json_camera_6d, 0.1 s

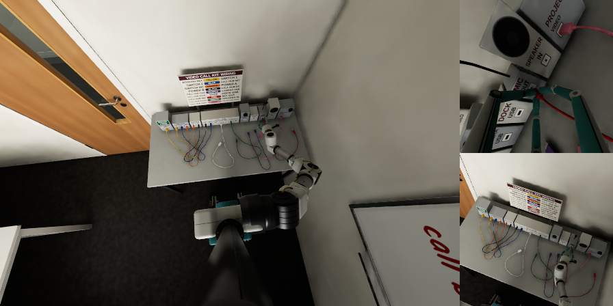R 285 -277 1344, -1 -61 79, 1 79 61, 9, tips 0 -8 197, 12 6 198, -11 6 198. Base. Camera 1203, 0 -36 -93
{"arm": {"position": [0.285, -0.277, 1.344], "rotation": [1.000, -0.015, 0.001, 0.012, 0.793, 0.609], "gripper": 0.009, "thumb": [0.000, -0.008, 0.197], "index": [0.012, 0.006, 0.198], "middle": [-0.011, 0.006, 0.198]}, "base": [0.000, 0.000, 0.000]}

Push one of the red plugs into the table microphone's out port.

{"arm": {"position": [0.284, -0.286, 1.347], "rotation": [1.000, -0.014, 0.001, 0.010, 0.793, 0.610], "gripper": 0.000, "thumb": [0.000, -0.005, 0.196], "index": [-0.003, 0.001, 0.193], "middle": [0.002, 0.002, 0.193]}, "base": [0.000, 0.000, 0.000]}
